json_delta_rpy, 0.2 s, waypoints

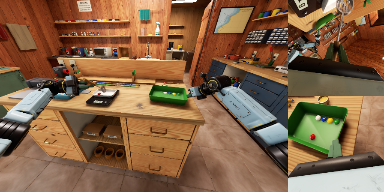R 691 -200 64, 65 29 -70, 40 -92 -1, 0. L 606 414 146, 50 -87 -3, 64 35 69, 17. Camera 110 13 379, 86 12 -50, 14 -99 0

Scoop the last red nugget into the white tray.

{"right": {"position": {"x": 0.0, "y": -0.3, "z": -2.6}, "rotation": {"roll": -0.2, "pitch": 0.3, "yaw": 0.0}}, "left": {"position": {"x": 0.8, "y": -24.3, "z": 17.2}, "rotation": {"roll": 5.2, "pitch": -0.1, "yaw": -5.8}, "grip": 0.00}}
